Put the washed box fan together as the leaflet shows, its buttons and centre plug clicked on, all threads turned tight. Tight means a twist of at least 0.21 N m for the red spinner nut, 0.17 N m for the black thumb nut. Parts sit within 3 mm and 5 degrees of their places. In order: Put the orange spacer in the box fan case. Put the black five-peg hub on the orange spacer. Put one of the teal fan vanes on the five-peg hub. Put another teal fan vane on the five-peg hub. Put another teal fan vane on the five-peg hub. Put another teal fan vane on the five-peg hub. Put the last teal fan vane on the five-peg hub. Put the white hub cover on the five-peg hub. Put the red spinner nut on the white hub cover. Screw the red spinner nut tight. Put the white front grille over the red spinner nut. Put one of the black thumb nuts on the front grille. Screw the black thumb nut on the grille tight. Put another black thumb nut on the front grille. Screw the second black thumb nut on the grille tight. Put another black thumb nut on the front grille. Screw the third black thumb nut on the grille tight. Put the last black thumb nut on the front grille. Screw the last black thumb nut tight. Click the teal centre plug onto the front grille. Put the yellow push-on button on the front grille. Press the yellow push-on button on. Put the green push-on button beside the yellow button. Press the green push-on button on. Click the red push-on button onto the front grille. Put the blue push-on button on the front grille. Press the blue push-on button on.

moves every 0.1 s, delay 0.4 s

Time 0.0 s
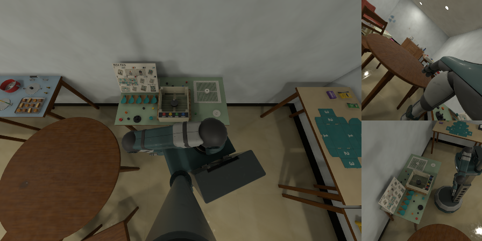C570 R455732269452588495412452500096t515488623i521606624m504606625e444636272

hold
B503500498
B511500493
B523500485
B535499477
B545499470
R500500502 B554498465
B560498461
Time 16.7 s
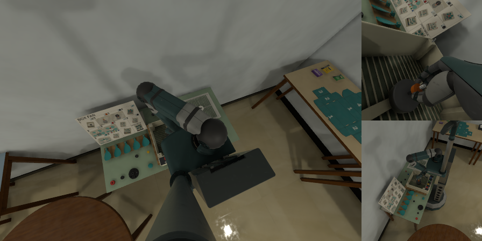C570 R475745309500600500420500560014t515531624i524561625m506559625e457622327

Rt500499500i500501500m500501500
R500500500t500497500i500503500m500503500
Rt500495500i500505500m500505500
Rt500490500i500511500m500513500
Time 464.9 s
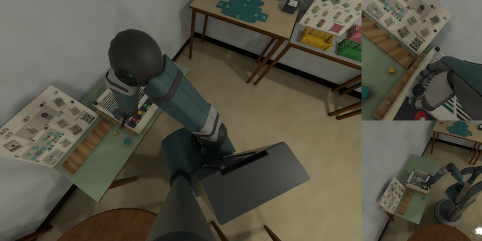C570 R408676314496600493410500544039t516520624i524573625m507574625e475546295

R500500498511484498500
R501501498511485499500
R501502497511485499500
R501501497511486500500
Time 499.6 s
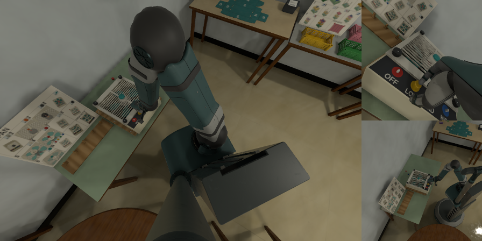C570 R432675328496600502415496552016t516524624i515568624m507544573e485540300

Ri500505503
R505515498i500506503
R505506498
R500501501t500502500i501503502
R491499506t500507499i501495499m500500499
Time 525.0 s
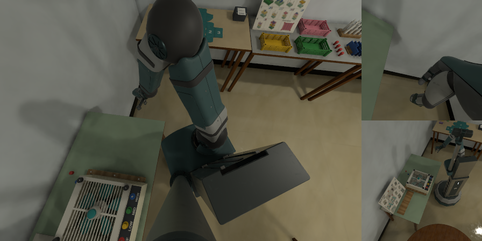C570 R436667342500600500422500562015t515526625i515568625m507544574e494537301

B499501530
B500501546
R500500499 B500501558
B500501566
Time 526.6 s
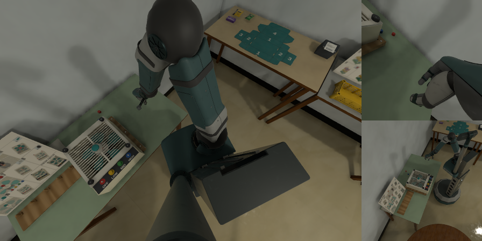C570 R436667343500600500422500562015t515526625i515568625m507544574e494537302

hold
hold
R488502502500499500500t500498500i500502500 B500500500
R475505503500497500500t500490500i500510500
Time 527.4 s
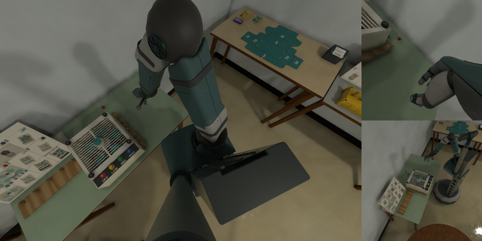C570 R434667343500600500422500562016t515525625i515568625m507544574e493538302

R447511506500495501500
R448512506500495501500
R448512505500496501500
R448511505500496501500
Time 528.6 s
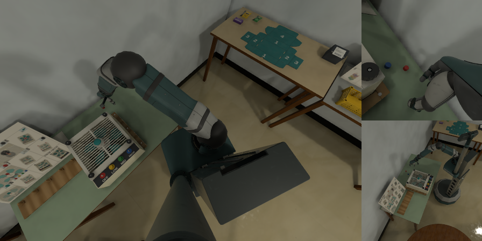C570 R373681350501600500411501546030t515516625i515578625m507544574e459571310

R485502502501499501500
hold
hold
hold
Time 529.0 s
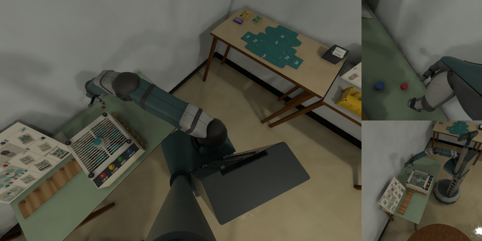C570 R353686352501600499409501542030t515516625i515578625m507544574e451591311

R497515500t500506500i500495500
R494530500
R494538499500500500500t500506500i500495500
R496536500t500505500i500495500
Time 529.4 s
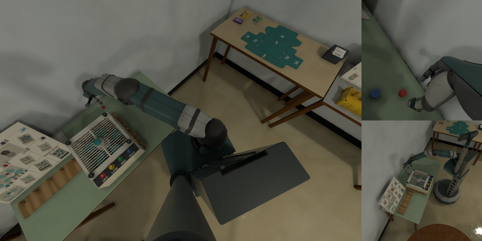C570 R349687353500600500409500541030t515516625i515578625m507544574e449596311

R498527500t500503499i500497500m500500499
R499519500t500507499i500493499m500500498
R500509500t500502500i500498500m499500500
Rt500506499i500495499m500500499
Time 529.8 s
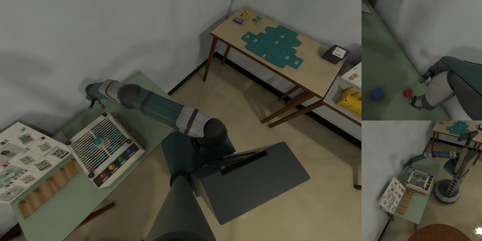C570 R347697353500600500409500541022t515521625i515573625m507544574e448606311

Rt500497500i500502500m500500501
Rt500503500i500497500
hold
hold
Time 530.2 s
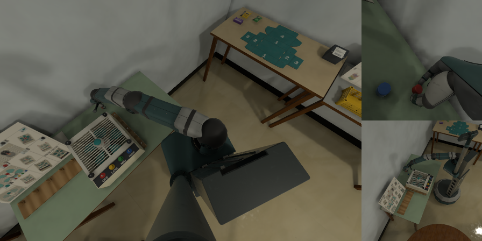C570 R347706352500600500409500541014t515527624i515567625m506544573e448616311

R500500500t500504500i500497500
Ri500497500
Rt500503500i500497500
Rt500502499
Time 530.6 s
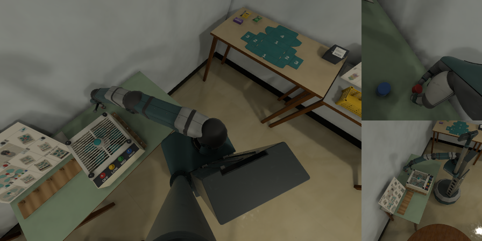C570 R347706353500600500409500541011t515528624i515566625m506544574e448616311

Rt500507498i501493498m500500498
Rt501511496i502489496m500500497
Rt501511497i502489496m500500497
R500498500t501512497i501489497m500500497
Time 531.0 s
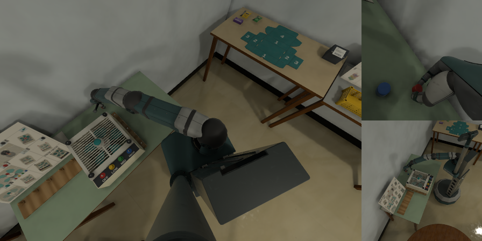C570 R347706353500600500409500541008t515531624i515564625m506544574e448616311

R500492500i501489497m500500497
R500485500m500500497
R500482500m500500497
R500483500
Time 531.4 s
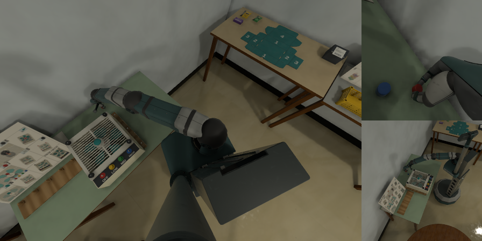C570 R347706353500600500409500541006t515532624i516562625m507544571e448616311

R501490500m500500497
hold
R500500500m500500497
hold
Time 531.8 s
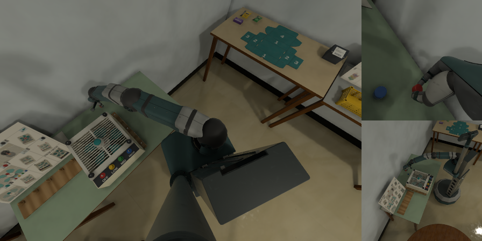C570 R347700353500600500409500541006t515532624i515563625m507544567e448611311

hold
Rm500501499
hold
hold
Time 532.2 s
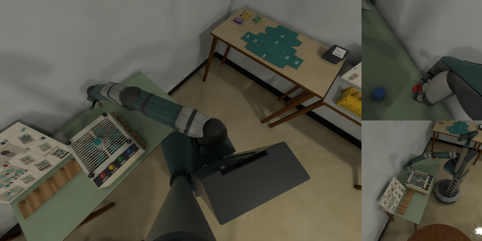C570 R347698353500600500409500541006t515532624i515563625m507544564e448608311

R500500499
R500500499500500500500
hold
hold
R504490492500499500500t501513496i502487496
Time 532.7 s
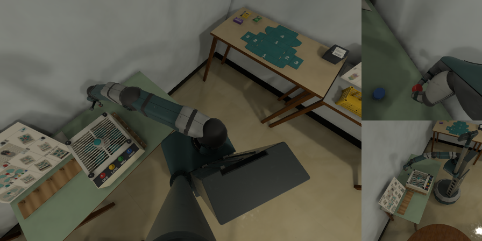C570 R347698353500600500409500541007t515532624i515563625m507545563e448608311

R507479483500498500500t501514496i502486496
R509468474500497500500
R512463468500496500500
R513460465500495499500
R513460464500495499500
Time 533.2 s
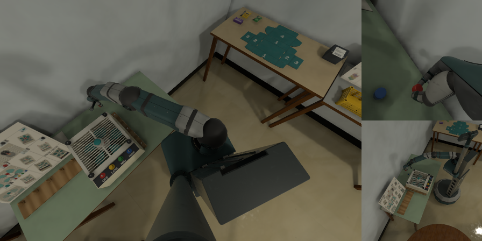C570 R347697351500600500409500541006t515532624i515563625m507545563e448605311

R513462461500495499500
R515466459499495499500
R516472455499494500500
R517478452500494500500
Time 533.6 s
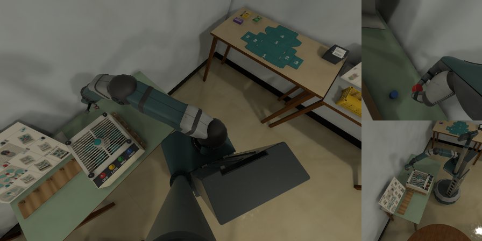C570 R352682339500600500407499536006t515532624i515562625m507545563e451583305

R518486449500493499500
R518492447500492499500
R518496446500492499500
R518499446499492499500
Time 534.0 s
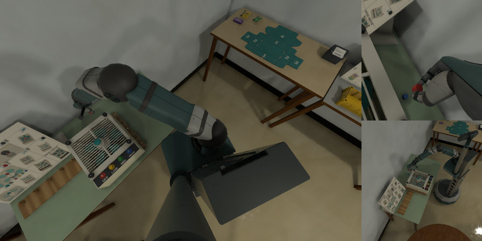C570 R358668322499600500404499528006t515532624i515562625m507545563e457565297

R518500446500491499500
R518500447500491500500
R519500446500491500500
R519501446500490500500
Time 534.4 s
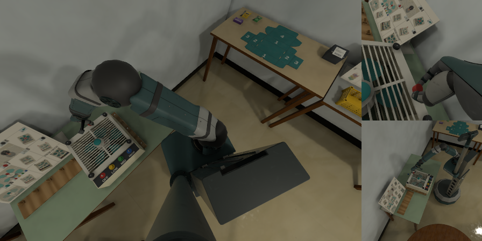C570 R366664301500600500401499517006t515532624i515562625m507545563e463555288

R519502446500490499500
R519503446499490499500
R519504446499490500500
R519506446500490500500
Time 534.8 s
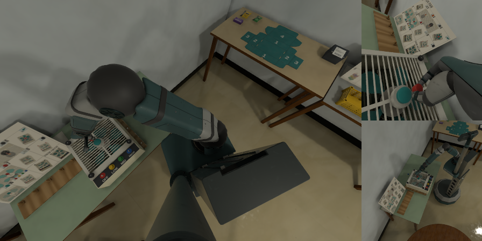C570 R374664279500600500400500504006t515532624i515562625m507545563e467550279

R519508448500489500500
R517511451500490500500
R513513462499493500500
R509514475499496500500
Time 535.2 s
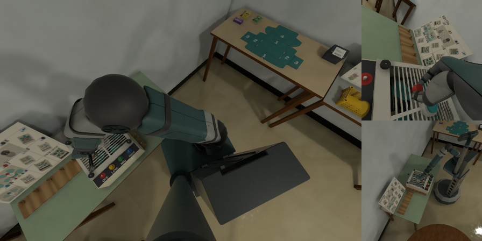C570 R382665257500600500401500489006t515532624i515562625m507545563e470547270

R505509488500498500500
R502503495
hold
hold
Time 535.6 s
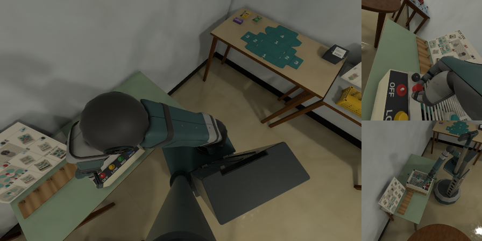C570 R389669239500600500403500476006t515532624i515562625m507545563e470548263

R501504500
R501507500500500500500
R501508500
R500506500t502514495i502486495
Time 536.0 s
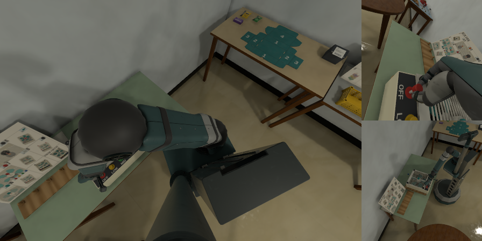C570 R390672235500600500404500473006t515532624i515562625m507545563e469550261

R500504500
R500504500
R501505500
R501505500
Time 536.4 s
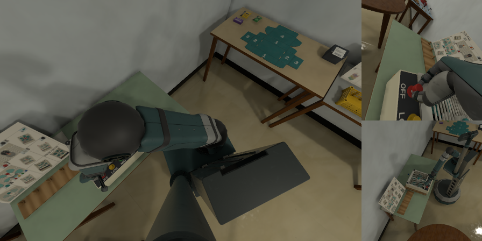C570 R391674235500600500404500473006t515532624i515562625m507545563e468551261

hold
hold
hold
Rt501507498i501493498
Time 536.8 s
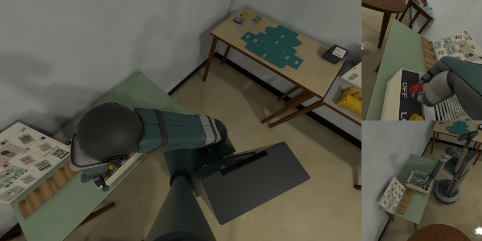C570 R391676235500600500404500473006t515533624i515562625m507545563e467552260

Rt500499500i500499500
Rt500498500i500502500
Rt500496500i500504500
Ri500503500
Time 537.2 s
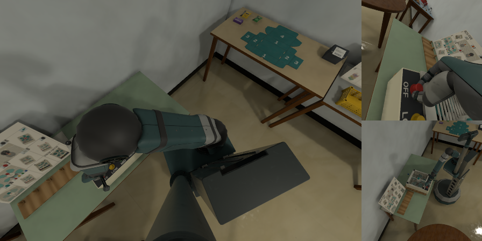C570 R391677235500600500404500473006t515533624i515563625m507545563e467552260

hold
Rt500497500m500499505
Rm500498507
R502496501t500497501i500501500m500498508
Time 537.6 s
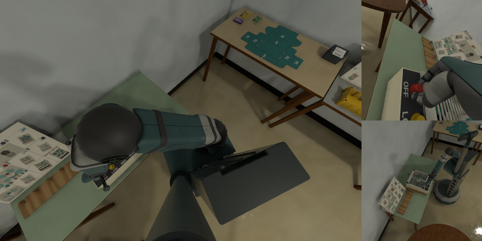C570 R391677235500600500404500473011t515530624i515566625m507545563e467552260

R506489502m499500505
R510489503t500497500i500502500m499501504
R512495503t500498500m500500502
R511502502m500500502
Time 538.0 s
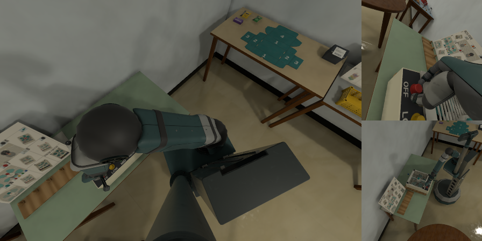C570 R391677235500600500404500473013t515527624i515567625m507543568e467552260

R505506501
R502509501
R501513501
R501516501
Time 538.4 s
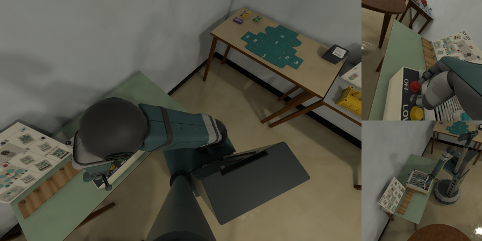C570 R395674236499600500404499473017t515524624i515570625m506543573e470549261

R502518501i500501501
R503520501
Ri500503502
Ri500505502
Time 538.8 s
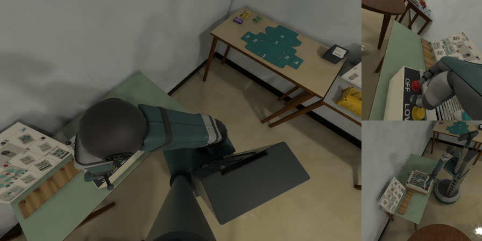C570 R394675236497600499404497474017t515524624i515568624m506543574e469549261

Ri500505503
Ri500506503
R504514502i500507503
R504506502
R499501500t501503500i500501501
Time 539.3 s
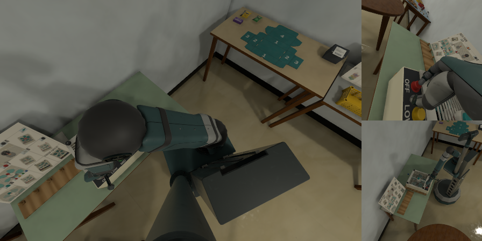C570 R394675236495600498404495474016t515524624i515567624m506543574e468550260

R490498497t501508499i501494499m500500499
R485499496t501512498i501490497m500500497
R487502497t500499500i499500500m500500501
R493506499i499504501
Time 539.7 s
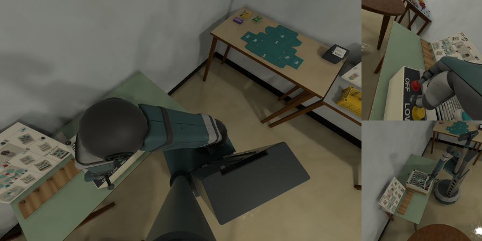C570 R395674236497600499404497474018t515524624i515570626m506543574e470549261

R497509499
R499508500
R500504500
R500501500500500500500
